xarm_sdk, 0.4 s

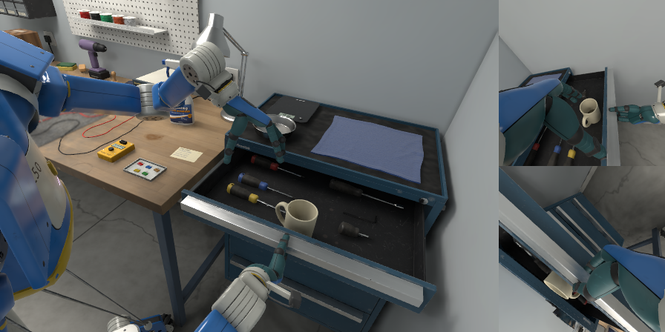R 560 -181 62, 77 58 27, 22 16 -96, 0, tips 14 37 123, 17 51 123, 4 51 124. L 521 -71 240, -12 -32 -94, -94 34 0, 96, tips 15 13 122, 21 -105 124, 4 -106 125. Camera 255 -526 591, 40 71 -58, 89 -46 5
right.set_servo_cartesian([560.2, -180.6, 61.7, -74.3, -0.4, -53.0])
right.set_gripper_position(0)
right.move_thumb(13.7, 37.2, 122.9)
right.move_index(17.5, 50.5, 122.9)
right.move_middle(4.4, 51.3, 123.5)
left.set_servo_cartesian([520.7, -71.3, 239.8, 180.0, -20.0, -109.8])
left.set_gripper_position(850)
left.move_thumb(14.7, 13.0, 122.4)
left.move_index(21.1, -105.5, 124.2)
left.move_middle(3.7, -106.0, 125.2)

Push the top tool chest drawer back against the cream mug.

right.set_servo_cartesian([625.2, -130.9, 58.8, -75.2, -0.3, -53.0])
right.move_thumb(19.7, 71.1, 105.0)
right.move_index(19.8, 35.9, 116.4)
right.move_middle(4.6, 47.6, 121.8)
left.set_servo_cartesian([522.0, -71.0, 239.2, 179.9, -20.1, -109.8])
left.move_thumb(14.9, 13.3, 122.2)
left.move_middle(3.8, -106.7, 124.7)
